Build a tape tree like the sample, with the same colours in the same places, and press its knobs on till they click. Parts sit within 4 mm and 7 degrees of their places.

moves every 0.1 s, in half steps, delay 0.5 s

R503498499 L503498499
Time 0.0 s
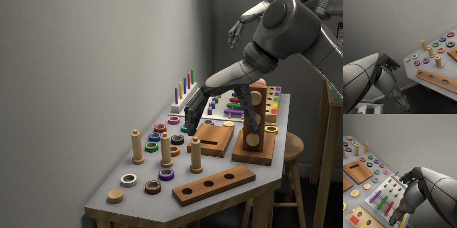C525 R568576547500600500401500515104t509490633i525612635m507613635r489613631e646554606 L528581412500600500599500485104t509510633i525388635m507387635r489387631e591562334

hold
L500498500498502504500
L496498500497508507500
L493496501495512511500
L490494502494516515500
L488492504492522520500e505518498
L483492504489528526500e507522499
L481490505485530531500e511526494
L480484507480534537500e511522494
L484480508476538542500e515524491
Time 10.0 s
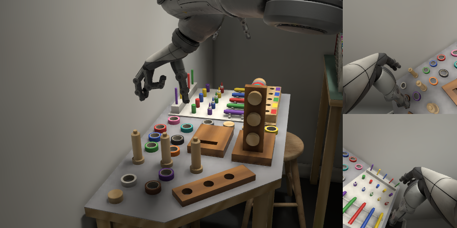C525 R556576585500600500405500531104t509490633i525612635m507613635r489613631e643554631 L498583461500600500595500470094t510503634i526394636m506392635r489457572e551512372

L575562592500492500500t501497500i500505500m500505500e453528628
L573562591500490500500t500497500i500505500m500505500
L573560591500490500500t499500500i500501500m500501500
L573562591500490500500t501484498i499508499m500508498r500499498
L572564586500492500500t500499500i500502500m500502500r500499500
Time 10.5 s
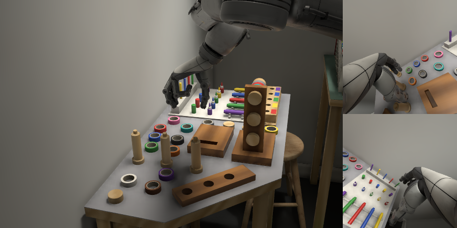C525 R556576585500600500405500531104t509490633i525612635m507613635r489613631e643554631 L513596480500600500597500476065t512489634i526408635m506408635r489457572e539515392

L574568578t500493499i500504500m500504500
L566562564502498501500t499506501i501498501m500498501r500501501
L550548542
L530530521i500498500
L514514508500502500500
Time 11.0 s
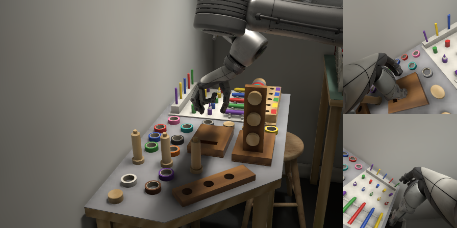C525 R556576585500600500405500531104t509490633i525612635m507613635r489613631e643554631 L533614507500600500599500485042t514477633i525419635m506418634r489456570e530524426

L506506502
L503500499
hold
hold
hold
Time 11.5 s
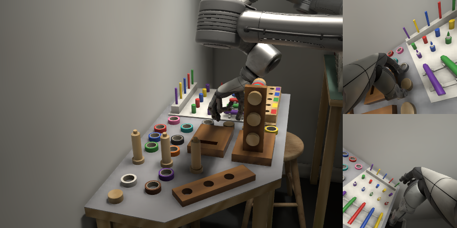C525 R556576585500600500405500531104t509490633i525612635m507613635r489613631e642554631 L546627520500600500599500487048t513482634i526417635m506417635r489457571e531537450

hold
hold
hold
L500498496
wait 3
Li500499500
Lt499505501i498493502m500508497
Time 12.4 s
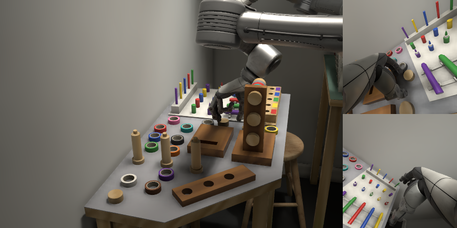C525 R556576585500600500405500531104t509490633i525612635m507613635r489613631e643554631 L546627520500600500599500486048t513482634i526417635m506417635r489457571e532537451

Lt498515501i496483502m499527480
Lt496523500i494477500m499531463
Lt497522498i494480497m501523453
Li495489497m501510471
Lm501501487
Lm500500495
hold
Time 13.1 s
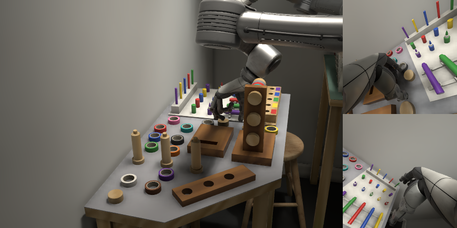C525 R556576585500600500405500531104t509490633i525612635m507613635r489613631e643554631 L546627520500600500599500486055t511492636i523403638m506438622r489457571e532537450

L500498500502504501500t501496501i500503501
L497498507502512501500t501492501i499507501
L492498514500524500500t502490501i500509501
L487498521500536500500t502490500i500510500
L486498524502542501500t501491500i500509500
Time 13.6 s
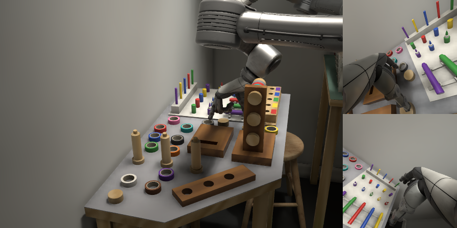C525 R556576585500600500405500531104t509490633i525612635m507613635r489613631e643554631 L546627520500600500599500486073t509510633i517388634m506452582r489457571e532537450

L490498520502534501500t502491500i500510500
L493496512502522501500t502491500i500510500
L498496506502512501500t502491500i500510500
Lt502492500i500504500
L503500499t501498500i500504500
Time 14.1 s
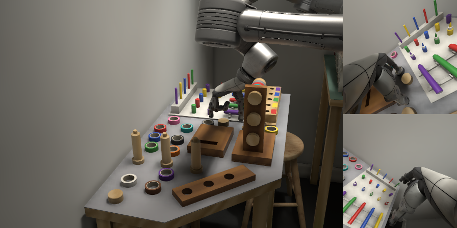C525 R556576585500600500405500531104t509490633i525612635m507613635r489613631e642554631 L544627523500600500596500470057t511498634i516399636m506453581r489457571e531536448

L501500498t500499500i500503500
Lt500499500
hold
L502502496t501496500i500504500
L503516497498500499500t501493500i500507500
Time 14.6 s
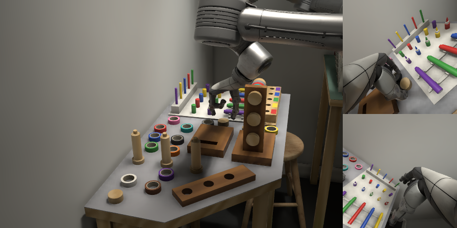C525 R556576585500600500405500531104t509490633i525612635m507613635r489613631e643554631 L542627527499600500588501453034t513484634i516413636m506453581r489457571e531535446

L503528499t502490500i500510500
L503532499t502490500i500511500
L501524498t502490500i500506500
L502512496t500499499i500504499
Lt500493498i501510497m500500497r500499498
Lt501488496i502516495r500500497
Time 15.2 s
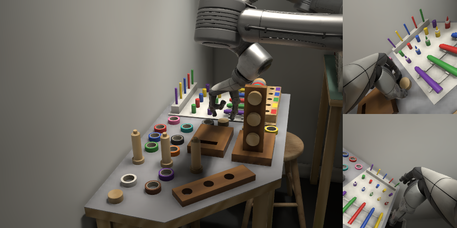C525 R556576585500600500405500531104t509490633i525612635m507613635r489613631e643554631 L542629526500600500588500453027t514480634i517419636m506453581r489457571e531536446

L501498498t501484496i502516496m500500496r500500497
L501494498t501483496m500500497r500500497
L498486499t501483496m500500497r500500497
L492472503t501484496m500500497r500500497
L475462507t501484496i502516496m500500497r500499497
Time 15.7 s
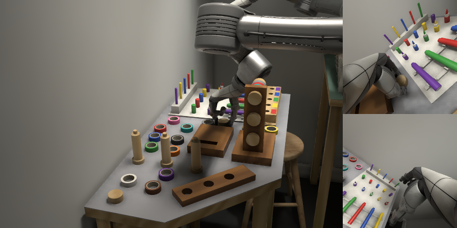C525 R556576585500600500405500531104t509490633i525612635m507613635r489613631e643554631 L542634527500600500588500453019t514474634i516425636m506453580r489457571e531539447

L449460507501496498500t501484497m500500497r500499497
L426466495501494498500t501484497m500500497r500499497
L409474473500494500500t501484497m500500497r500499497
L403486453500494500500t501484496m500500497
L399502441502494501500t501484496m500499498r500499499
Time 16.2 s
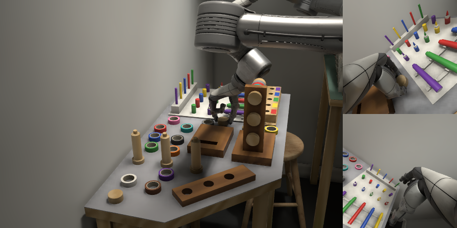C525 R556576585500600500405500531104t509490633i525612635m507613635r489613631e643554631 L542632527500600500588500453018t515474634i517426635m507453574r489457566e531538447

L403514440502494501500t501484496m500499498r500498499
L415518445t501484496r500499499
L436520456500496500500t501484496
L464526472t501484496
L486528488t501484496
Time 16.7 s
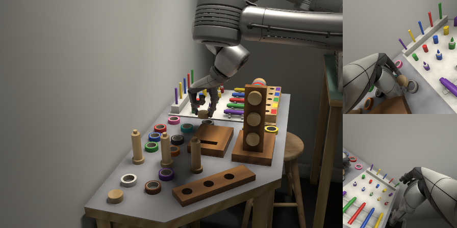C525 R556576585500600500405500531104t509490633i525612635m507613635r489613631e642554631 L522624523501600499590499457018t515474634i517427636m507453569r489455561e529533437

L497524497t501484496
L501520498t501484496
L502512496t501484496
Lt501484496
Lt501484496
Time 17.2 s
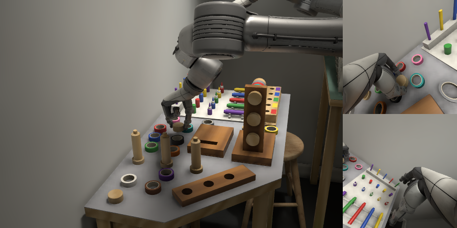C525 R556576585500600500405500531104t509490633i525612635m507613635r489613631e643554631 L503630512501600500592499461019t515474634i517426636m507452567r489453560e528536425

Lt501484496
Lt501484496
Lt501484496
Lt501490498i501510498
Lt500498500i500502500
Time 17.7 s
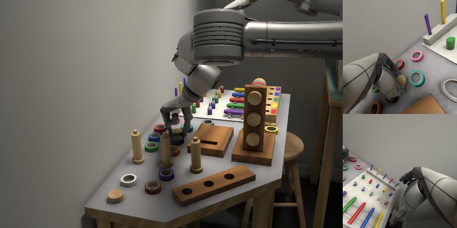C525 R556576585500600500405500531104t509490633i525612635m507613635r489613631e643554631 L502634511501600500592499461019t515474634i517426636m507452567r489453560e528539425

L501498498t500501500i500499500
L501496498
L501488498t500501500i500499500
L503470499
L502456490t499504500i500496500
L499454471500498500500t499506500i500493500m500501505r500502504
L492456447500496500500t499507500i500491500m500502508r500503507
L486452418500494500500m500502508r500503507
L483446395500494500500m500500507r500501506e519454406
L483442385500494500500r500500504e528452401
L483440385500494500500m500499503r500500503
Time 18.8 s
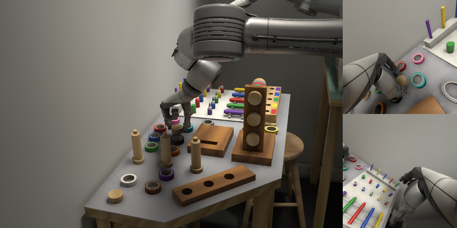C525 R556576585500600500405500531104t509490633i525612635m507613635r489613631e643554631 L503629511501600500592499461023t514477634i517423636m507452567r489453560e528536424

L483444385500494500500r500500502
L485450401500494500500
L489464426
L492476456498496499500
L498488478
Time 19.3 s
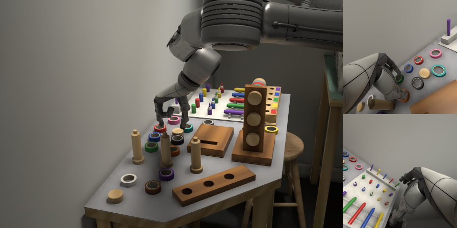C525 R556576585500600500405500531104t509490633i525612635m507613635r489613631e643554631 L499616490500600500594500465034t513484634i517414636m507453578r489457569e533525404

L499494491
hold
hold
L503498499
hold
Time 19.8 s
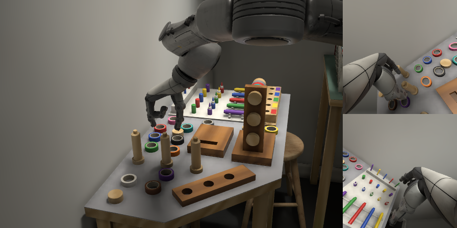C525 R556575585500600500405500531104t509490633i525612635m507613635r489613631e643554631 L495605468500600500595501469034t513484634i517414636m507453580r489457571e542519383

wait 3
L502498501
hold
L503498499
hold
hold
Lt500501500i500497500m500500503
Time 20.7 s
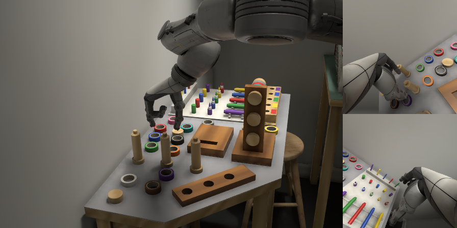C525 R556576585500600500405500531104t509490633i525612635m507613635r489613631e643554631 L495605467500600500595500470034t513484634i517414636m507453580r489457571e542518382

Lt499508501i502489501m499497519
Lt497518501i505484501m498483541
Lt496522499i506479499m500450549
Lt498517497i507484498m501440532
Lm502455511
Lm501480500
hold
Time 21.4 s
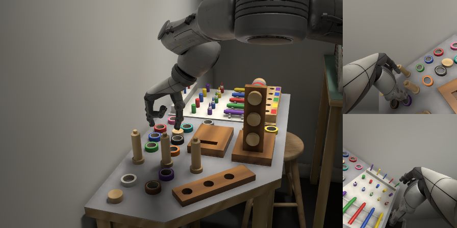C525 R556576585500600500405500531104t509490633i525612635m507613635r489613631e643554631 L495605467500600500595500470036t513485634i517412636m507453582r489457571e542518383

Lt501496501i500501500m500501500
L503506499t501492501i500504500m500506500
L501512498t502490501i500506500m500509500
L501516498t502490500i500506499m500510500
L501514498t502490500i500505498m500511500
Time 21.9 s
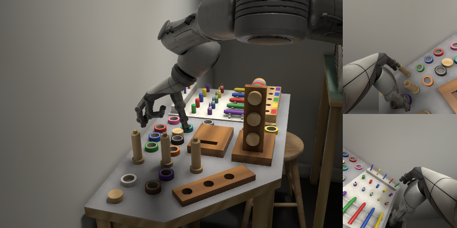C525 R556576585500600500405500531104t509490633i525612635m507613635r489613631e643554631 L495605467500600500595500470104t509510633i526388635m507389635r489457571e542518383

L501510498t502490500i500506499m500511500
L503506499t501495500i500508500m500510500
L503502499t501496500i500506500m500505500
L503498499500502500500t501496500i500505500m500503500
Li500505500
